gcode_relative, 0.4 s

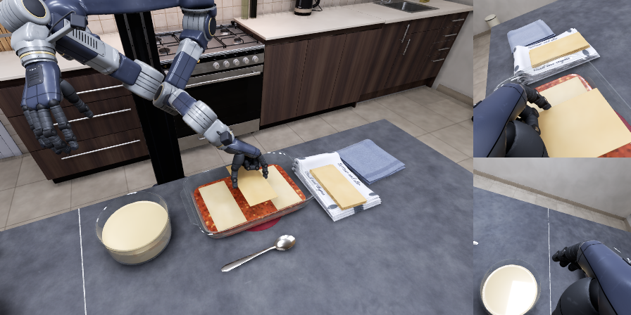R 541 -208 319, 7 25 -97, 95 -31 -1, 96, tips 15 -12 123, 21 106 124, 4 106 125, -13 107 122, -28 104 102. L 615 167 80, 34 -2 -94, 1 -100 3, 57, tips 15 3 124, 15 -95 125, 6 -44 66, -10 -42 59, -22 -41 53. Camera 1108 -93 644, -69 30 -65, 40 92 0

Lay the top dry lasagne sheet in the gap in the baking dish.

T1 G91 G1 X0.2 Y0.4 Z0.0
T2 G91 G1 X-1.0 Y-2.8 Z-37.2 A0.0 B0.0 C0.0 S42.4
